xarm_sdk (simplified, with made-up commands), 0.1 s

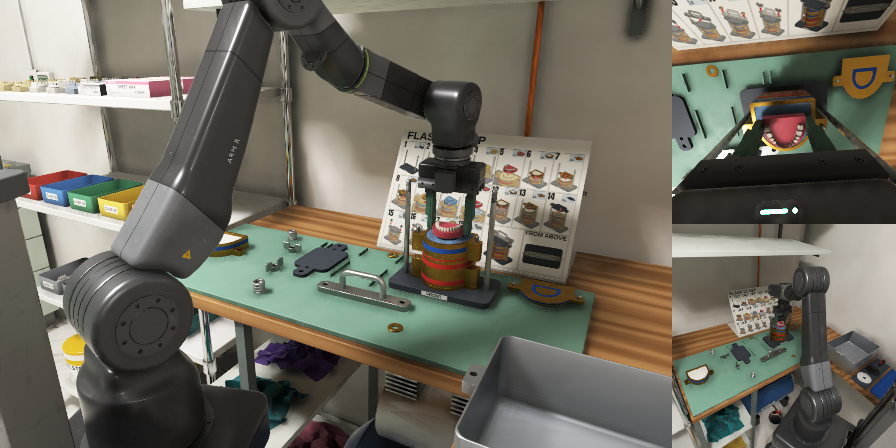R 495 -383 138, 6 -2 -100, -32 -95 0, 59. Base. Camera -401 -358 448, 92 20 -33, 20 -98 -2
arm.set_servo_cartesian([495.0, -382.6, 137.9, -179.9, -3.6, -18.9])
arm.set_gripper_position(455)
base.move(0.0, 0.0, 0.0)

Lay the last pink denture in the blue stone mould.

arm.set_servo_cartesian([496.7, -382.7, 133.9, -180.1, -0.1, -18.9])
arm.set_gripper_position(378)
